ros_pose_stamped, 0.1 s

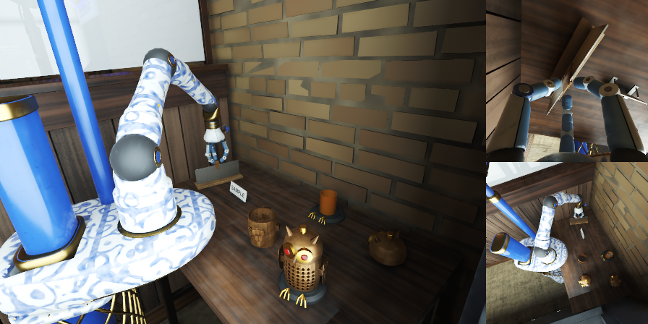R 328 482 110, 0 1 -100, 14 -99 -1, 26, tips 0 -20 146, 18 10 147, -19 11 146. Base. Camera 145 -647 561, 24 89 -38, 96 -29 -7
pose: {position: {x: 0.3285, y: 0.4818, z: 0.1102}, orientation: {x: -0.998, y: -0.068, z: -0.003, w: 0.007}}
gripper: {position: 0.0256}
thumb: {thumb_x: 0.0000, thumb_y: -0.0199, thumb_z: 0.1465}
index: {index_x: 0.0181, index_y: 0.0103, index_z: 0.1468}
middle: {middle_x: -0.0187, middle_y: 0.0111, middle_z: 0.1463}
base: {forward: 0.0000, left: 0.0000, turn_left: 0.000}

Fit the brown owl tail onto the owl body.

pose: {position: {x: 0.3286, y: 0.4818, z: 0.1085}, orientation: {x: -0.998, y: -0.068, z: -0.003, w: 0.007}}
gripper: {position: 0.0166}
thumb: {thumb_x: 0.0000, thumb_y: -0.0149, thumb_z: 0.1465}
index: {index_x: 0.0131, index_y: 0.0073, index_z: 0.1468}
middle: {middle_x: -0.0148, middle_y: 0.0091, middle_z: 0.1463}
